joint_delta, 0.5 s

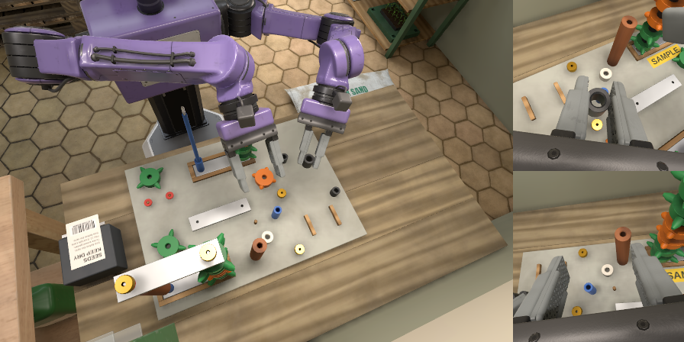R joints 135 3 72 71 67 84 45, 614 56 291, 76 1 -65, 1 -100 0, 65. L joints 93 54 117 98 69 82 -19, 605 177 249, 58 -50 -64, -65 -76 -1, 23. Torso joints 536. Base. Camera 785 -66 786, -34 22 -91, 42 91 6

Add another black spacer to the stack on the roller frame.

R369482450382461404507500 L604465545495637642358477
